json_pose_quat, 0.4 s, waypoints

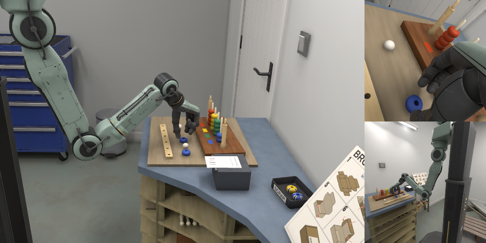R 551 224 881, 0 0 -100, 76 65 0, 41, tips 19 26 149, 30 86 150, 9 86 150, -13 48 79. Base. Camera 391 -1043 1474, 11 91 -39, 99 -10 4
{"arm": {"position": [0.551, 0.224, 0.881], "rotation": [0.002, 0.416, 0.909, 0.001], "gripper": 0.041, "thumb": [0.019, 0.026, 0.149], "index": [0.030, 0.086, 0.150], "middle": [0.009, 0.086, 0.150], "ring": [-0.013, 0.048, 0.079]}, "base": [0.000, 0.000, 0.000]}

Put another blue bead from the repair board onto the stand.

{"arm": {"position": [0.553, 0.223, 0.853], "rotation": [0.002, 0.416, 0.909, 0.000], "middle": [0.009, 0.087, 0.150]}}
